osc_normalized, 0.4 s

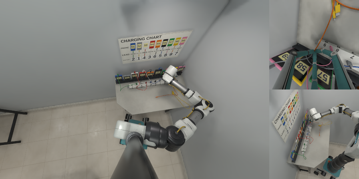R 636 -297 84, 32 -30 -90, -8 94 -34, 0, tips 0 -4 200, 6 5 201, -2 4 200. Base. Camera 38 2 1079, 35 8 -93, 20 -98 0

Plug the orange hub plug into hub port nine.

[-0.015, 0.034, -0.012, 0.082, 0.091, -0.087, 0.74, 0.000, 0.008, -0.005, -0.010, -0.006, -0.006, 0.014, -0.007, -0.005, 0.000, 0.000, 0.000]
